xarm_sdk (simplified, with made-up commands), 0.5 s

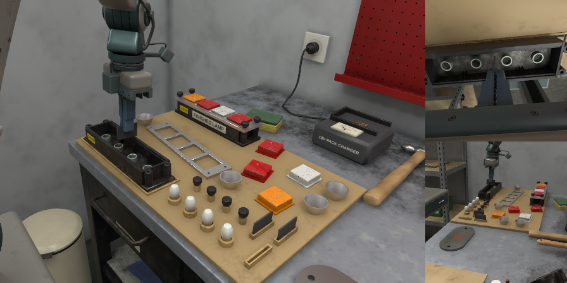R 411 271 97, -8 -1 -100, 3 -100 0, 2. Base. Camera 110 -321 415, 60 65 -48, 75 -66 5
arm.set_servo_cartesian([410.7, 271.3, 97.3, 179.7, 4.8, 1.7])
arm.set_gripper_position(12)
base.move(0.0, 0.0, 0.0)

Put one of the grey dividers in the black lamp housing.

arm.set_servo_cartesian([407.7, 338.5, 88.7, 179.8, 5.5, 1.9])
arm.set_gripper_position(2)
